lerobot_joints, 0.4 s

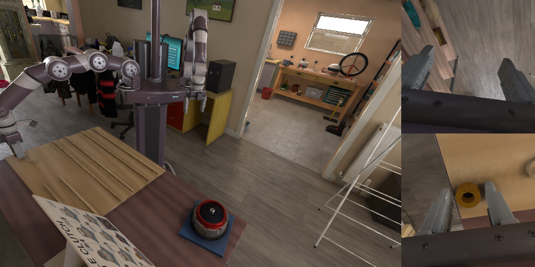R joints 75 75 14 42 0 49 -12, 198 -713 23, 0 0 -100, 89 46 0, 48. L joints -16 3 25 121 0 32 16, 333 108 238, 0 0 -100, 0 100 0, 94. Torso joints 788. Base. Camera 1168 -366 665, -72 47 -51, 47 87 15
{"right_j1.pos": 75.2, "right_j2.pos": 75.2, "right_j3.pos": 13.9, "right_j4.pos": 41.9, "right_j5.pos": -0.2, "right_j6.pos": 49.0, "right_j7.pos": -12.2, "right_grip.pos": 51, "left_j1.pos": -16.2, "left_j2.pos": 2.7, "left_j3.pos": 25.0, "left_j4.pos": 120.7, "left_j5.pos": 0.0, "left_j6.pos": 31.7, "left_j7.pos": 16.2, "left_grip.pos": 100, "t1.pos": 787.8, "forward.pos": 0.0, "left.pos": 0.0, "turn_left.pos": 0.0}

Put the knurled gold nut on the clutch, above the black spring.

{"right_j1.pos": 75.2, "right_j2.pos": 75.2, "right_j3.pos": 13.9, "right_j4.pos": 41.8, "right_j5.pos": -0.2, "right_j6.pos": 49.0, "right_j7.pos": -12.2, "right_grip.pos": 8, "left_j1.pos": -16.2, "left_j2.pos": 2.7, "left_j3.pos": 25.0, "left_j4.pos": 120.7, "left_j5.pos": 0.0, "left_j6.pos": 31.7, "left_j7.pos": 16.3, "left_grip.pos": 100, "t1.pos": 787.8, "forward.pos": 0.0, "left.pos": 0.0, "turn_left.pos": 0.0}
